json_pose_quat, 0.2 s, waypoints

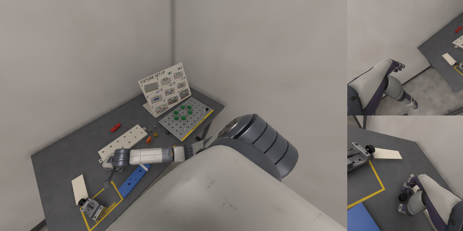R 467 43 29, 0 0 -100, 86 52 0, 38, tips 15 20 124, 24 74 125, 7 73 125, -10 41 66, -21 39 60. L 332 511 484, 0 0 -100, -100 0 0, 96, tips 15 12 123, 21 -106 124, 4 -106 125, -13 -107 122, -28 -104 102. Base. Head -45 50. Camera 105 -54 722, 45 -45 -77, -71 -71 0
{"right": {"position": [0.467, 0.043, 0.029], "rotation": [0.001, -0.491, -0.871, -0.001], "gripper": 0.038, "thumb": [0.015, 0.020, 0.124], "index": [0.024, 0.074, 0.125], "middle": [0.007, 0.073, 0.125], "ring": [-0.010, 0.041, 0.066], "little": [-0.021, 0.039, 0.060]}, "left": {"position": [0.332, 0.511, 0.484], "rotation": [0.000, -0.707, 0.707, 0.000], "gripper": 0.096, "thumb": [0.015, 0.012, 0.123], "index": [0.021, -0.106, 0.124], "middle": [0.004, -0.106, 0.125], "ring": [-0.013, -0.107, 0.122], "little": [-0.028, -0.104, 0.102]}, "base": [0.000, 0.000, 0.000], "head": [-0.784, 0.874]}

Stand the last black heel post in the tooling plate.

{"right": {"gripper": 0.029, "thumb": [0.015, 0.026, 0.124], "index": [0.024, 0.070, 0.125], "middle": [0.007, 0.068, 0.125], "ring": [-0.010, 0.040, 0.065], "little": [-0.021, 0.039, 0.059]}, "head": [-0.781, 0.874]}
